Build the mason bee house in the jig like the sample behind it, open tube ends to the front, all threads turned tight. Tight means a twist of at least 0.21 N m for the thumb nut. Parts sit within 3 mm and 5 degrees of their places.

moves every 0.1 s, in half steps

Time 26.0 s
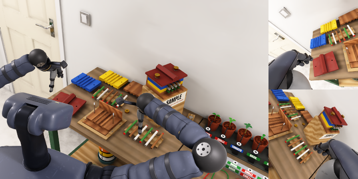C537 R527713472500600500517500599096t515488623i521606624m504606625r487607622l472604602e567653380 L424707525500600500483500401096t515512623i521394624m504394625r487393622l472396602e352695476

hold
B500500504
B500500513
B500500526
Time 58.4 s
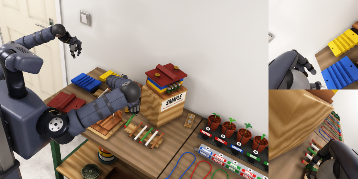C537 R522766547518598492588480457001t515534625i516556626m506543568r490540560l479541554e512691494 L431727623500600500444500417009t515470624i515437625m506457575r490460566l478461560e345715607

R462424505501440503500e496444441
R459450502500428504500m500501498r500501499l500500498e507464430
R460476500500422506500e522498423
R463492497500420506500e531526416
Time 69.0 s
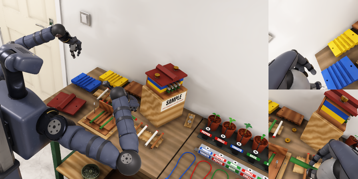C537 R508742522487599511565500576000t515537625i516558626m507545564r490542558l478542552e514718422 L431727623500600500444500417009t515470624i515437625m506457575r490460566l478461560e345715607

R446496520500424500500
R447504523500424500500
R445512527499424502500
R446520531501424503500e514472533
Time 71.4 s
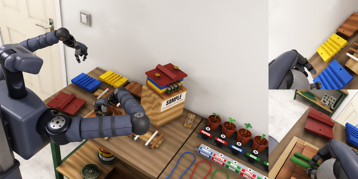C537 R474776545489598485421500561000t516537624i516558626m507545564r490542557l478542552e524711467 L441734618499600500427500432009t515470624i515437625m506457575r490460566l478461560e349718608

R501512503t501506499i500494498 L582556458500554500500
Rt500502499i500498499 L587562455500558500500
Rt500499500i500501500 L589564454501558498500e554534492
Rt500498500i500502500 L589564454499558497500e560534488
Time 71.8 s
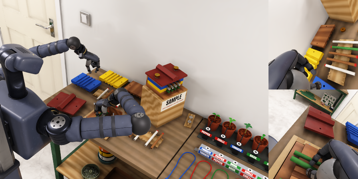C537 R474778545489598486421500561001t515535624i516559626m507545564r490542557l478542552e524711467 L460747608499600500405500469009t515470624i515437625m506457575r490460566l478461560e360725607

R501496498t500497500i500503500 L588564453499560497500e570532483
R503482492500504500500t500497500i500504500 L588564453501560498500
R507464486500512500500m500500502r500500502l500499502e498484471 L587564455501558498500
R520450469501526498500i499501500r500498503l500500503e496478430 L585564455500556500500
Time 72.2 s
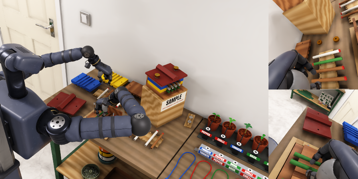C537 R475773543489598486425500566006t515532624i516563626m507545565r490542558l478541553e524709464 L479761599500600500401500512009t515470624i515437625m506457575r490460566l478461560e376732602

R531444450503542497500t500497500i499502499m500498505r500497504l500498505 L582564458500552500500
R544442437504558495500t500488500i499510499m500499504r500498504l500499503 L570556462501546498500
R555444437505570493500t500480500i500519500r500499503 L554548469501536498500
R560452447503576491500t500475500i500524500m500500502r500500502l500500502 L534538483501524498500
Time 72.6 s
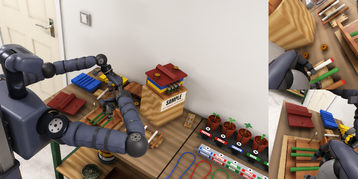C537 R486761531488599495461500592027t515518625i515576626m507544570r490539563l478540557e520711438 L493772591499600499409500542009t515470624i515437625m506457575r490460566l478461560e394736592

R562458465503576491500m500500505r500500502 L518530492501514498500
R567462486501576492500r500500502 L507516498
R571466505499578491500l501500501
R574472525497578490500r500501501
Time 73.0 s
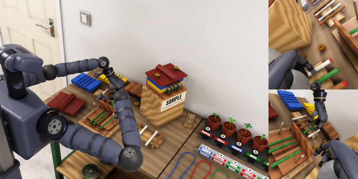C537 R501753529494600502517499599047t515504624i515589625m507544574r490539565l478540559e516716426 L494775591500600500411500545009t515470624i515437625m506457575r490460566l478461560e398738589

R575478540495576490500r500501501e520452550
R570490547495566492500l500499501e521442565
R559502547496556492500
R538518535498538495500
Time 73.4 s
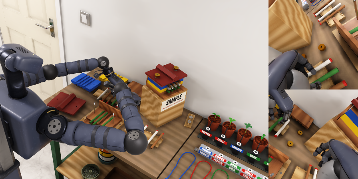C537 R514752538499600501559500581047t515504624i515589625m507544574r490540566l478539560e519707437 L494775591500600500411500545009t515470624i515437625m506457575r490460566l478461560e398737589

R520526520497520497500
R507518509
hold
hold
hold
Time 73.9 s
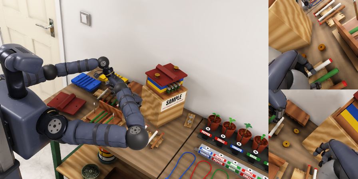C537 R516755540500600500563500578047t515504624i515589625m507544574r490540566l478539560e520705442 L494775591500600500411500545009t515470624i515437625m506457575r490460566l478461560e398737589

R500500500 L500506500500502500500
L500514500
L500522500
L497524501
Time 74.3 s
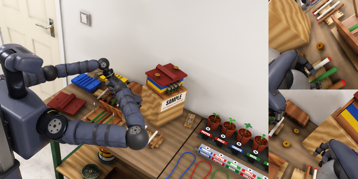C537 R516755540500600500563500578047t515504624i515589625m507544574r490540566l478539560e520705442 L494779591500600500411500546009t515470624i515437625m506457575r490460566l478461560e398739589

L498520499
L500514500
hold
hold
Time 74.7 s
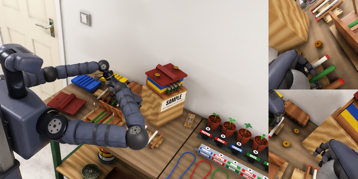C537 R516755540500600500563500578047t515504624i515589625m507544574r490540566l478539560e520705442 L494781591500600500411500546009t515470624i515437625m506457575r490460566l478461560e398740588

Lt500496500i501504500
Lt500495500i501505500
Lt500495500
Lt499495500i500505500
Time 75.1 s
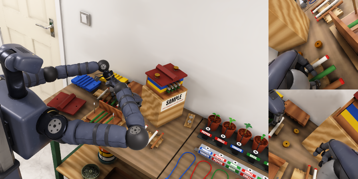C537 R516755540500600500563500578047t515504624i515589625m507544574r490540566l478539560e520705442 L494781591500600500411500546002t515466625i516441625m506457574r490460566l478461560e398740588

Lt499495500i500505500
Lt500499499i500501499
Lt501495498i501505498m500500498r500500498l500500498
Lt501493497i501507497m500500497r500500497l501500497
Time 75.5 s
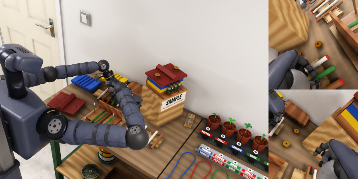C537 R516755540500600500563500578047t515504624i515589625m507544574r490540566l478539560e520705442 L494781591500600500411500546000t515464624i516442625m506457573r490460565l478461559e398740588

L500498500t501492498m500500497
L498482499m500500497r500500497l501499497
L496460494m500500497r500500497
L491436484m500500497r500500497l500500498
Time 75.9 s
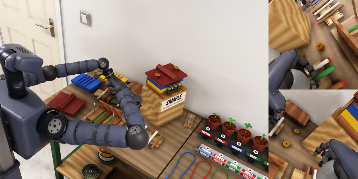C537 R516755540500600500563500578047t515504624i515589625m507544574r490540566l478539560e520705442 L494775590500600500411500546000t515464624i516443625m506456570r490460562l479460556e397739589

L486422469502502501500m500500497r500500497l500500498e487468517
L476422449e479468522
L465434427500502500500m500500497r500499498l500499498e472480524
L459454415498504499500e473492520
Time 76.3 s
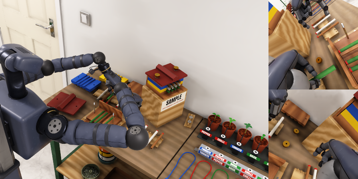C537 R516755540500600500563500578047t515504624i515589625m507544574r490540566l478539560e520705442 L488760578501600501412500547000t515464624i516443625m507456566r490459559l479460553e393733594

L457470408
L457486403499504502500m500499498r499499499l500499499
L456496401499506502500
L458506401499506502500
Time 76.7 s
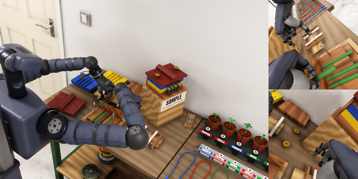C537 R516755540500600500563500578047t515504624i515589625m507544574r490540566l478539560e520705442 L479758557500600501413500550000t515464624i516443625m507455564r490458558l478459552e389734596

L463514403497506501500
L477522413498508499500
L491532431500510500500
L508550462500508500500
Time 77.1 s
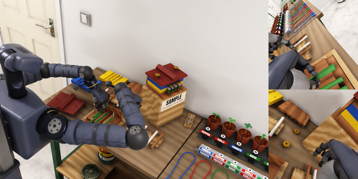C537 R516755540500600500563500578047t515504624i515589625m507544574r490540566l478539560e520705442 L475763540500600501417500555000t515464624i516443625m507455564r490458558l478458552e390738594

L519564488499506502500
L516558502
L507542505e494518498
L501522503e495504502
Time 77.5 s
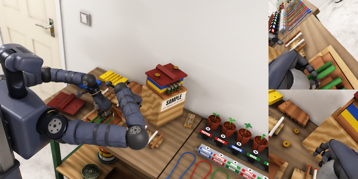C537 R516755540500600500563500578047t515504624i515589625m507544574r490540566l478539560e521705442 L478774540499600500418499557000t515464624i516443625m507455564r490458558l478458552e391744592

Le497502501
hold
hold
L501502503501500498500
L503506503
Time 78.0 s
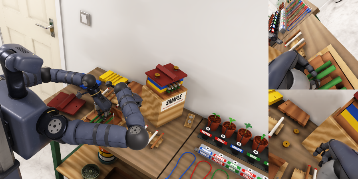C537 R516755540500600500563500578047t515504624i515589625m507544574r490540566l478539560e520705442 L478775540500600501418500557000t515464624i516443625m507455564r490458558l478458552e391744592

L505508504
L503510503498498499500
L501510503
L499508502500500500500t500495499i501505499
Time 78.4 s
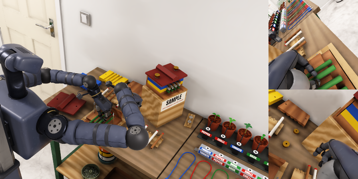C537 R516755540500600500563500578047t515504624i515589625m507544574r490540566l478539560e520705442 L479777541500600500417500556000t515464624i516443625m507455564r490458558l478458552e391746592

L501504503t500498500i500502500
Lt500501500i500499500
Lt500502500i500498500
Lt500503499i499497499
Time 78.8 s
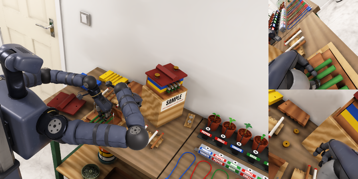C537 R516755540500600500563500578047t515504624i515589625m507544574r490540566l478539560e520705442 L479777541500600500417500556002t515465625i516441626m507455564r490458558l478458552e391746591

hold
Lt500502500m500500502r500500502l500501502
Li500499500m500499504l501502505
Lm500501507r500501506
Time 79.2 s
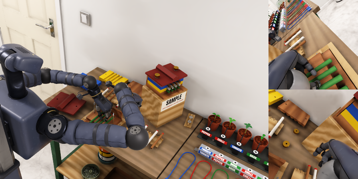C537 R516755540500600500563500578047t515504624i515589625m507544574r490540566l478539560e520705442 L479777541500600500417500556006t515468624i515439625m507455566r490459560l478460554e391746591

Lm500500504l500500503
L498496499r500501505l500500502
L497482501m500500502r500500502l500500502
R499500502 L499460504500498500500r500500502l501501502
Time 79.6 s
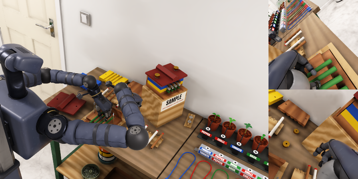C537 R516755540500600500563500578047t515504624i515589625m507544574r490540566l478539560e520705442 L479776541500600500417500556006t515468625i516439625m507456570r490460565l478460558e391745592

R493500514502500501500 L496436516500494500500
R486502533 L493422531497490501500t500505500i499495501m499500502
R477506556503500503500 L483426562497480501500t500513500i499487501
R472512577504500506500e506470577 L477440592495470502500t500521500i499479500
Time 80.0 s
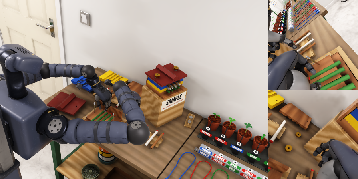C537 R513755546499600501563500578047t515504624i515589625m507544574r490540566l478539560e521702449 L477761548500600499413500549013t515473625i515434626m506456573r490460566l479461559e389737595

R469516589506500507500e503474591 L474464610492464504500t500523500i500477500m500501501
R470518593506500507500e499480596 L475488619492460504500
R474518595506500507500 L477506621493458502500
R477518596506500507500 L477516620493458502500e439504522
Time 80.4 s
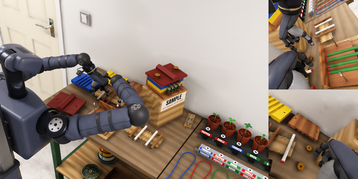C537 R507759566494600505563500578047t515504624i515589625m507544574r490540566l478539560e521698469 L472757573499600493402501522046t515495625i515411626m506457574r490460566l479461559e376736601

R481518597506500507500 L477522620493458502500e447504517
R485516599508500507500 L479526620493458502500e453506512
R491516599508502507500 L484528620494456500500
R498516599508502507500 L485526620494454500500
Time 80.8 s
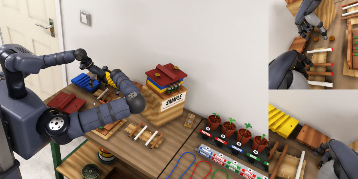C537 R503763587488599509563500578047t515504624i515589625m507544574r490540566l478539560e518699488 L467762598501599488401500490047t515496625i515411626m506457574r490460566l479461559e366737604

R503514601508500507500e475520580 L490522620492452497500
R508514599506500507500e470520576 L490520620492450497500
R513514598507500505500e465528577 L494518621492450497500
R515516597509500505500e464540574 L497514623493448495500
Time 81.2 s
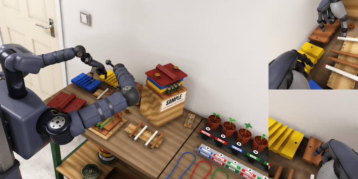C537 R504766609483598513563501578047t515504624i515589625m507544574r490540566l478539560e511705505 L465767624508598483411500455047t515496625i515411626m506457574r490460566l479461559e363738604

R518518590508500507500e462542569 L503510620494448493500
R521518576506500507500e460540562 L505510613494448493500
R517518553 L506510598496452494500
R512516532 L509508580498460495500
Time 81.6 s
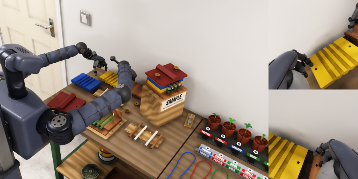C537 R507770626479596516563501578047t515504624i515589625m507544574r490540566l478539560e503713518 L466770649519597483433500425047t515496625i515411626m506457574r490460566l479461559e369736604

R506508513503502499500 L508508554500472496500
R503502503 L508510531499482497500
R501500498502500501500 L506508513
hold
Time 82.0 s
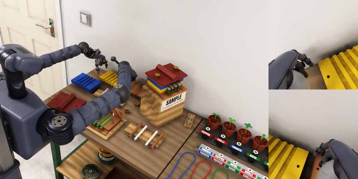C537 R507772628479596518563500578047t515504624i515589625m507544574r490540566l478539560e501715520 L467772657523596484445500416047t515496625i515411626m506457574r490460566l479461559e374736602

hold
hold
R500508500 L499510497
R500520500 L499520497
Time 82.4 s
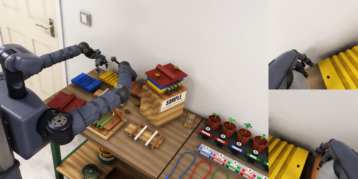C537 R507772628479596518563500578047t515504624i515589625m507544574r490540566l478539560e502715520 L467772657523596485445500416047t515496625i515411626m506457574r490460566l479461559e374736602

R500530500 L499530497
R497532501 L503532499
R492526505 L508526495
R486518510 L512518490
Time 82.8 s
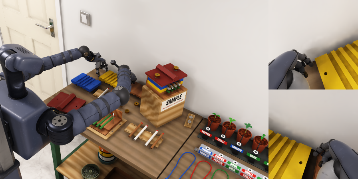C537 R507778628479596518563500578047t515504624i515589625m507544574r490540566l478539560e501719521 L468779656523596485445500416047t515496625i515411626m506457574r490460566l479461559e375739601

R485508512 L513508488
R485502512 L515502488
R486500508
R490498503500500500500t505501500 L508498495t505500500
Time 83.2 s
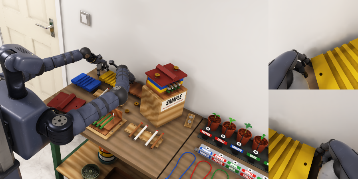C537 R505779630479596517563500578047t510504624i515589625m507544574r490540566l478539560e499719523 L470780655523596485445500416047t510495624i514411626m506457574r490460566l479461559e376739601

R493486502t507501500 L507484492t505495500i501504500m500500499r500500499l500500499
R492468499t508501500 L506466489t505490500i501509500m500500497r500500497l500500497
R488444485t509500501e513458483 L502444477501500498500l501500497e486476510
R486430469t510500501 L500432460t506496501i501505500m500500497r500500497e474472514
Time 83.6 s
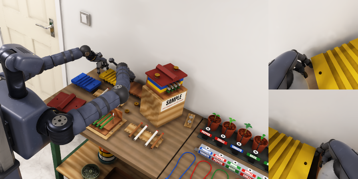C537 R505774628479596517563500578047t511505624i514590625m507544574r490540566l478539560e501715521 L470774654523596485445500416038t509490624i515417626m506457572r490460564l479461557e375737602

R481430446 L496430437t506501501i501500500m500500497r500500497l501499498e465478515
R478440428t510500501 L493438416t507503501i501498500m500500497e465492513
R478452415 L491450403i501497500r500499498l500499499e464496510
R478462409t511500501i502499501 L491462397498498499500t507504500i500496500m500499500r500499500e469496508
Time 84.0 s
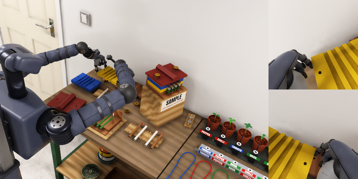C537 R502761614480596518563499578047t512504625i514589625m507544574r490540566l478539560e510704507 L467762639523596486446501416038t508490624i515416626m506457568r490460561l479460555e366734605

R478470404499498502500t511500500 L492470395m500500502l500500501
R478476403t512501500 L491476392r500500502l500501502
R478478403t505501500i500496500l501500499 L491480390t508503501i501498500m500500502
R478480403t503508501i501490500m500500497r500500498l501501498e524484413 L493482391m500500502r500500502l500501502
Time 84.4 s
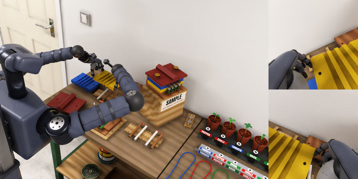C537 R499757593480596517562499578047t513504624i515589626m507544574r490540566l478539560e518700488 L464757618523596486447501415042t507492624i514414625m506457570r490459563l479461557e362735605

R481482401t503514500i501484499r500500497l501500497e519488413 L495482392
R483482402i501488500m500500497l501500497e516496410 L495484392r500500501
R485484401499498502500t505507500i501496500m500500497r500500497l501500497e513504407 L496484390500500500500m500500501
R487484402t506500500i501503500m500500497r500500497e507508405 L498482390r500500501
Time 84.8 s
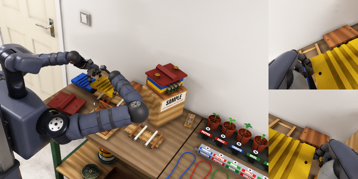C537 R497753572479596517562499578033t509513624i514579626m507544571r490540563l479539556e522699469 L462754597523596486447501415043t509492624i514413625m506457572r490459564l478461558e364734605

R488482400t506497500i501505500m500500497l500500498e502512403 L500480389498500499500
R490484400t506495500i501505500m500500497r500501498l500501498 L500484391l501500501
R490488400t506494501i501505501m500500499l500501499 L500488391
R491494403499496502500i501505500m500500501r500501500l500501501 L501494394e561486480
